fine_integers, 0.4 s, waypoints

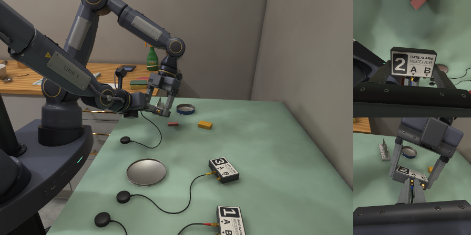R 400 185 121, 37 79 -50, 91 -19 37, 8. L 411 216 106, -22 -45 -87, 90 -43 0, 84. Camera 640 -515 467, -18 87 -46, 98 21 1
39956,18451,12094,-17346,-17407,-13421,762,41116,21562,10645,23601,14946,-6372,8436

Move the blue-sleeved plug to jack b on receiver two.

39847,18396,12239,-9512,-26374,-16026,0,41147,21660,10666,23595,14964,-6348,7200
